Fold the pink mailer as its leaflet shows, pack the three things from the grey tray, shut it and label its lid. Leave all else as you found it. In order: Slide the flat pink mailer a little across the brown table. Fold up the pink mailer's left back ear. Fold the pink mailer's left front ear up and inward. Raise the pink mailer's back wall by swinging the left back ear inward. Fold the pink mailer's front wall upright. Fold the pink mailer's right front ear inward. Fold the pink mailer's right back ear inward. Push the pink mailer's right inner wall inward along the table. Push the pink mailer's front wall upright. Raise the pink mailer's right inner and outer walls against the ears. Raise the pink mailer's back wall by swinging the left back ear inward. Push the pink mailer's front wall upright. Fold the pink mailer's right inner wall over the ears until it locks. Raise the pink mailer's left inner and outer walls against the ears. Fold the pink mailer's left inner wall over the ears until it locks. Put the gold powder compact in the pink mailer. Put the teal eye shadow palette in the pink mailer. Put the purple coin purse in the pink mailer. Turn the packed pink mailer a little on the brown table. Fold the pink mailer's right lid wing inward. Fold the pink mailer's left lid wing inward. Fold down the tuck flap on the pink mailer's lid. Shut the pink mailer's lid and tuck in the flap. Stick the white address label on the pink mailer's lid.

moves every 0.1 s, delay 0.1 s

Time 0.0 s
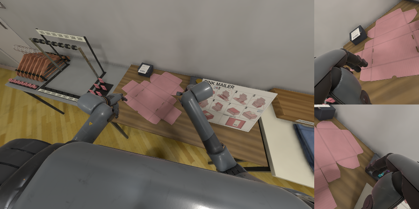C558 R548634345500600500520500598096t517487622i529606624m506607625r482607621e572619243 L446634329500600500481500402096t517513622i529394623m506393625r482393621e406606224 E512558

hold
B500500498
B500500494
B501500487
B501500479
R501500500 B502500471
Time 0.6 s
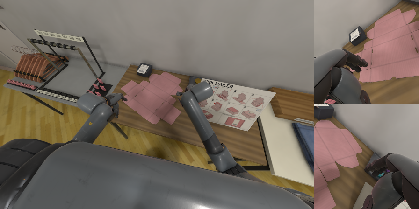C558 R548634345500600500520500598096t517487622i529606624m506607625r482607621e572619243 L446634329500600500481500402096t517513622i529394623m506393625r482393621e406606224 E512558

B502500465
L501500500 B503500460
R501500500 B503500455
L501500500 B503500450
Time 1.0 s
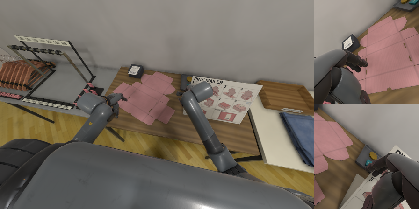C558 R548634345500600500520500598096t517487622i529606624m506607625r482607621e572619243 L446634329500600500481500402096t517513622i529394623m506393625r482393621e406606224 E512558

B503500444
B503500439
R501500499 B504500434
B504500430
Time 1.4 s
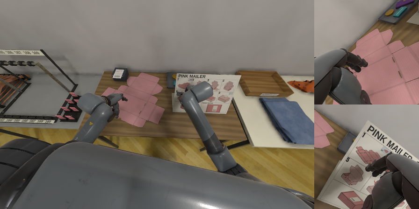C558 R548634345500600500520500598096t517487622i529606624m506607625r482607621e573619243 L446634329500600500481500402096t517513622i529394623m506393625r482393621e406606224 E512558

B505500425
L501500501 B505500423
B505500419
B505500416
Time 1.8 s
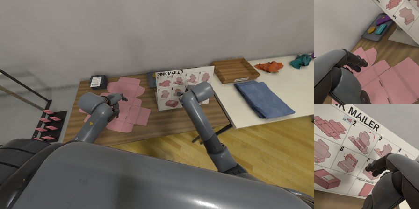C558 R549634345500600500520500598096t517487622i529606624m506607625r482607621e573619243 L446634329500600500481500402096t517513622i529394623m506393625r482393621e406606225 E512558

B505499415
B505499414
B505499413
B505499412
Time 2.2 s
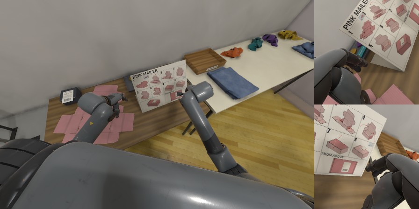C558 R549634345500600500520500598096t517487622i529606624m506607625r482607621e572619243 L446634329500600500481500402096t517513622i529394623m506393625r482393621e406606225 E512558

B505499413
B505499414
B505499415
B505499417
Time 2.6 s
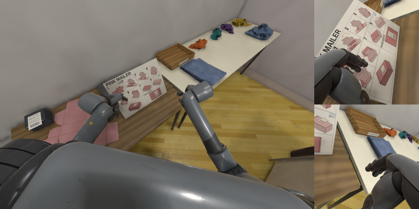C558 R549634345500600500520500598096t517487622i529606624m506607625r482607621e573619242 L446634329500600500481500402096t517513622i529394623m506393625r482393621e406606225 E512558

B505499420
B505500423
B505500426
B504500429
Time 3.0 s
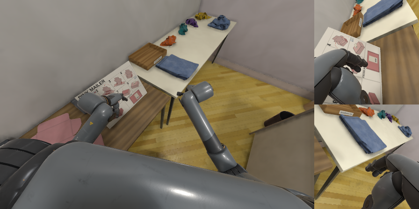C558 R549634345500600500520500598096t517487622i529606624m506607625r482607621e572619242 L446634329500600500481500402096t517513622i529394623m506393625r482393621e406606225 E512558

B504500433
L500499499 B503500439
B503500444
L499500499 B503500449
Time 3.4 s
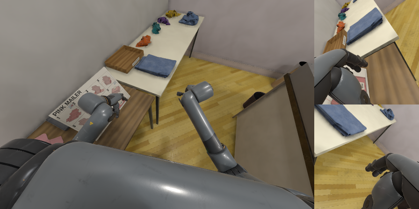C558 R549634345500600500520500598096t517487622i529606624m506607625r482607621e572619242 L446634329500600500481500402096t517513622i529394623m506393625r482393621e406606225 E512558

B503500454
B502500461
R499500500 B502500466
R499500500 B502500473
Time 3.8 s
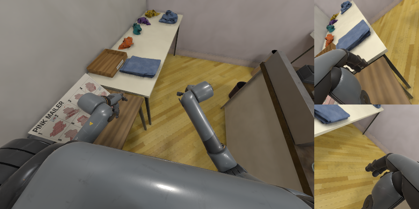C558 R549634345500600500520500598096t517487622i529606624m506607625r482607621e572619242 L446634329500600500481500402096t517513622i529394623m506393625r482393621e406606224 E512558

B501500480
L499500500 B501500486
R499499500 B501500492
L499500499 B498500498
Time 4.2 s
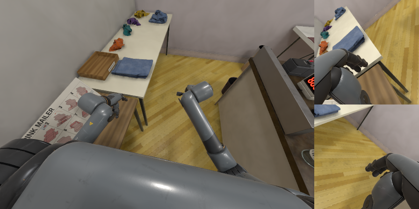C558 R548635345500600500520500598096t517487622i529606624m506607625r482607621e572619243 L446634329500600500481500402096t517513622i529394623m506393625r482393621e406606224 E512558

B491500501
B482500502
B473500502
R499498496 B464500502
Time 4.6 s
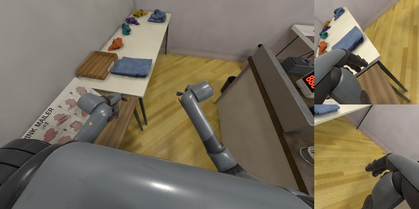C558 R548635345500600499520501598096t517487622i529606623m506607625r482607621e572619241 L446634328500600500481500402096t517513622i529394623m506393625r482393621e406606223 E512558

B456500502
B449500503
B443499503
B438499504
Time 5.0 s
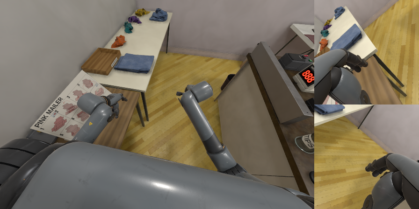C558 R548635345500600500520500598096t517487622i529606623m506607625r482607621e572619242 L446634328500600500481500402096t517513622i529394623m506393625r482393621e406606224 E512558

B434500502
B431500501
L500499499 B431500502
B430500504
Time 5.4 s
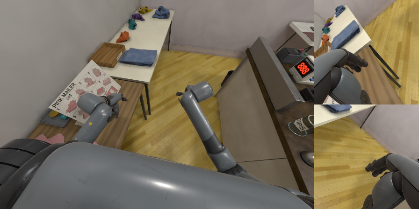C558 R548634345500600500520500598096t517487622i529606623m506607625r482607621e572619243 L446634328500600500481500402096t517513622i529394623m506393625r482393621e406606224 E512558

B431500504
B433499504
B438499504
B443500502
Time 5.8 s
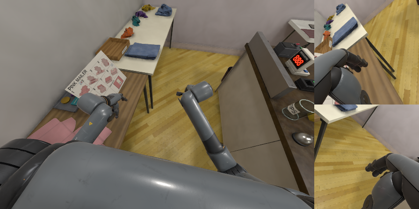C558 R548634345500600500520500598096t517487622i529606623m506607625r482607621e572619243 L446634329500600500481500402096t517513622i529394623m506393625r482393621e406606225 E512558

B448500500
B456500501
B463500502
B472500501
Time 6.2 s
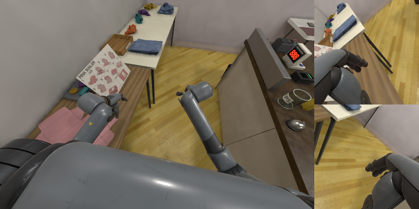C558 R548634345500600500520500598096t517487622i529606623m506607625r482607621e572619244 L446634329500600501481501402096t517513622i529394623m506393625r482393621e406606225 E512558

B481500501
B490500501
B497500503
B501500509
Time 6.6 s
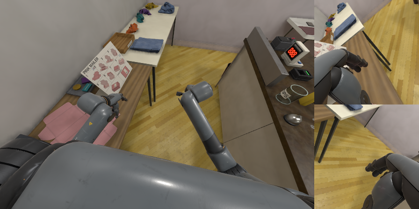C558 R548634345500600500520500598096t517487622i529606623m506607625r482607621e573619244 L446634329500600501481501402096t517513622i529394623m506393625r482393621e407606225 E512558

B502500519
B501500530
R498499499 B501500539
L498500498 B501500546
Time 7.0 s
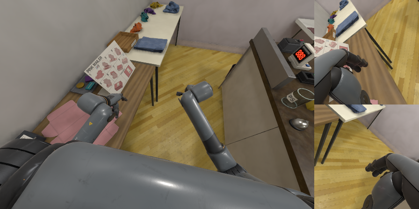C558 R548635345500600500520500598096t517487622i529606623m506607625r482607621e572619242 L446634328500600500481500402096t517513622i529394623m506393625r482393621e406606224 E512558

B502500553
R500500501 B502500559
B502500565
R499500501 B502500571
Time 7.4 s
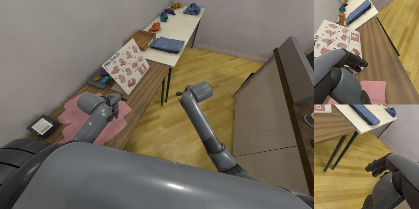C558 R548634345500600500520500598096t517487622i529606623m506607625r482607621e572619243 L446634328500600500481500402096t517513622i529394623m506393625r482393621e406606224 E512558

L499499499 B503500576
B503500580
B503500583
B503500583
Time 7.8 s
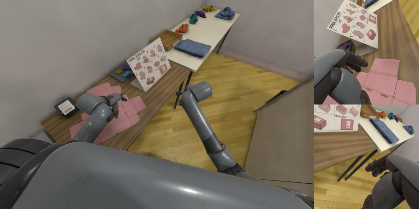C558 R548634345500600500520500598096t517487622i529606623m506607625r482607621e572619243 L446634328500600500481500402096t517513622i529394623m506393625r482393621e406606224 E512558

B503500585
B503500584
B502500583
B502500579
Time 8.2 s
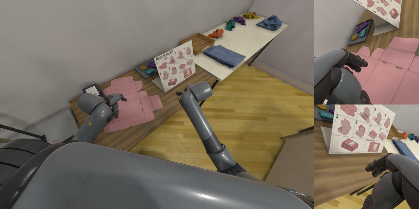C558 R548634345500600500520500598096t517487622i529606623m506607625r482607621e572619243 L445634328500600500481500402096t517513622i529394623m506393625r482393621e406606224 E512558

B503500576
B503500571
B502500565
B502500558
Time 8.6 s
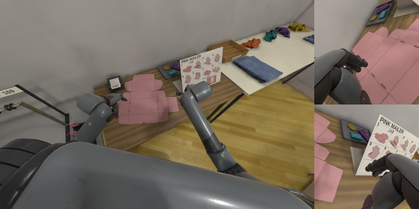C558 R548634346500600500520500598096t517487622i529606623m506607625r482607621e572619243 L445634328500600500481500402096t517513622i529394623m506393625r482393621e406606224 E512558

B502500551
R501500499 B502500544
L501500500 B501500536
B501500526
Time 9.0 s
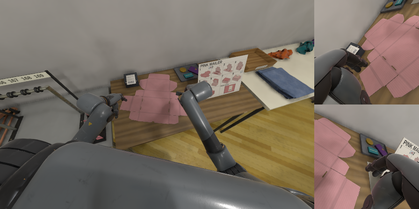C558 R548634345500600500520500598096t517487622i529606623m506607625r482607621e572619243 L446634328500600500481500402096t517513622i529394623m506393625r482393621e406606224 E512558

B501500517
R502500499 L501500501 B501500508
hold
L501500500
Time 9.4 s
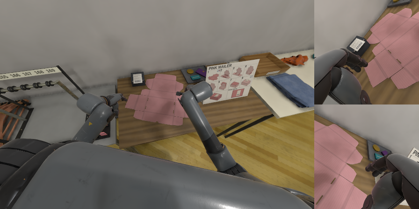C558 R548634345500600500520500598096t517487622i529606623m506607625r482607621e572619243 L446634329500600500481500402096t517513622i529394623m506393625r482393621e406606224 E512558

hold
hold
hold
hold
R500502500 L500502500
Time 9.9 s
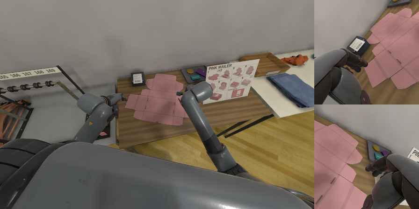C558 R548634345500600500520500598096t517487622i529606623m506607625r482607621e572619243 L446634329500600500481500402096t517513622i529394623m506393625r482393621e406606224 E512558

R500507500e500507500 L500507500e500507500
R500514500e500515500 L500514500e500515500
R500520500e500520500 L500520500e500520500
R500524500e500521499 L500524500e501521499
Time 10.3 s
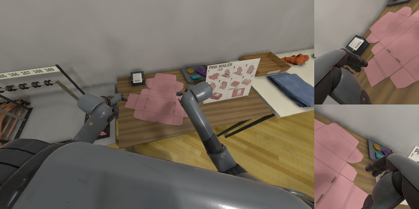C558 R548635345500600500520500598096t517487622i529606623m506607625r482607621e572619243 L446634329500600500481500402096t517513622i529394623m506393625r482393621e406606224 E512558

R500526500e500522498 L500526500e501521499
R500523500e500521499 L500522500e500521500
R500520500e500521500 L500520500e500521500
R500519500e500521500 L500519500e500521500
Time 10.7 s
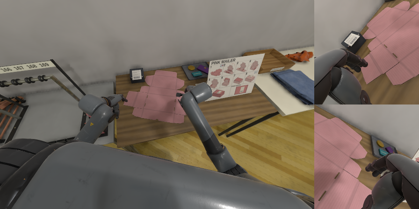C558 R548636345500600500520500598096t517487622i529606623m506607625r482607621e572619242 L446636329500600500481500402096t517513622i529394623m506393625r482393621e407606224 E512558

R500520500e500521500 L500520500e500521500
R500521500e500521500 L500520500e500521500
R500522500e500521499 L501522500e500521500
R500521499e500521500 L501521500e500521500
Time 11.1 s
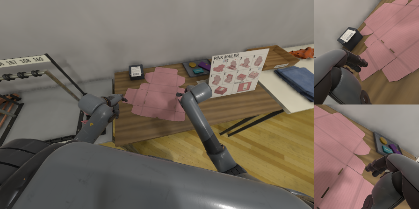C558 R548636345500600500520500598096t517487622i529606623m506607625r482607621e572619242 L446636329500600500481500402096t517513622i529394623m506393625r482393621e407606224 E512558

R500520499e500521500 L500520500e500521500
R501519500e500521500 L499519500e500521500
R501520500e500521500 L500520500e500521500
R500519500e500521501 L500519500e499521500
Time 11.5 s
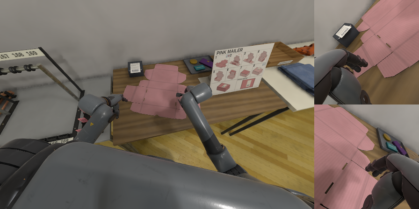C558 R548636345500600500520500598096t517487622i529606623m506607625r482607621e572620242 L446636329500600500481500402096t517513622i529394623m506393625r482393621e407606224 E512558

R500516500e500521502 L500516500e498521502
R500509500e500514503 L500509500e499515502
hold
hold
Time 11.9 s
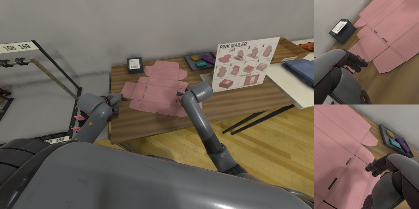C558 R548634345500600500520500598096t517487622i529606623m506607625r482607621e572619243 L446634329500600500481500402096t517513622i529394623m506393625r482393621e406606224 E512558

hold
hold
hold
Lt502499500i500499499
Lt527482503i501490496m500494499r500498500
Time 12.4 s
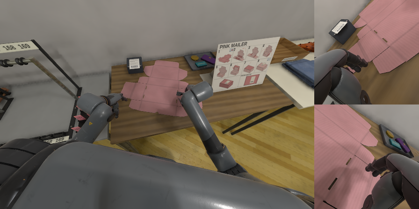C558 R548634345500600500520500598096t517487622i529606623m506607625r482607621e572619243 L446634329500600500481500402096t517513622i529394623m506393625r482393621e406606224 E512558

Lt554453493i502481490m500481496r499489496
Lt558424474i504469478m500470490r498476488
Lt529409456i503472477m500464481r497473484
Lt494425457m500476485r497476482
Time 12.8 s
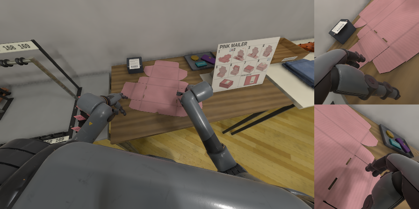C558 R548634345500600500520500598096t517487622i529606623m506607625r482607621e572619243 L446634329500600500481500402082t568474618i531376614m506375621r481382617e406606224 E512558

Lm500487489
Lm500493493r499491491
hold
Rt502501501i500501499 Lt495496499
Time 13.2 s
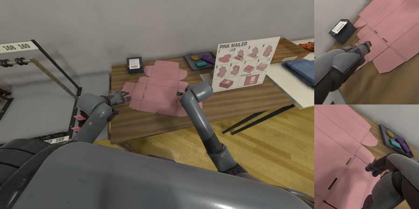C558 R548634345500600500520500598096t517487622i529606623m506607625r482607621e572619243 L446634329500600500481500402030t565401575i533358597m506350605r478358599e406606224 E512558

Rt527518503i501510496m500506499r500502499 Lt494497499
Rt554547493i502519490m500519496r499511496
Rt558576474i504532478m500530490r498524488 Lt498499500
Rt529591456i503528477m500536481r497528483
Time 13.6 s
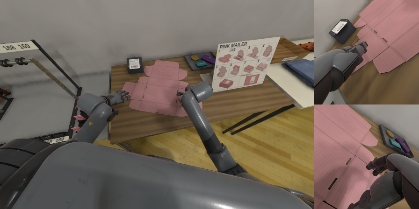C558 R548634345500600500520500598095t543502624i530615620m506614624r482610620e572619243 L446634329500600500481500402028t558397574i533358597m506347602r478356597e406606224 E512558

Rt494575457m500524485
Rt479545474r499513490
Rm500507493r499509491
Rt489507497
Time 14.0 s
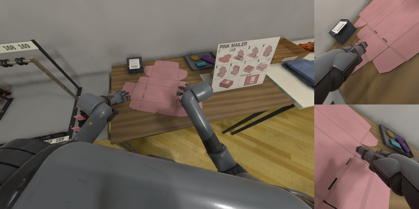C558 R548634345500600500520500598033t569596577i533642597m506648607r479638603e572619243 L446634329500600500481500402028t558397574i533358597m506347602r478356597e406606224 E512558

R500501500501497500500 L501501504501503499500
R501504498504491501500 L504504514503509498500
R503506497506486501500 L506506523505515497500
R504507498506483501500t500501500 L508507528506517497500
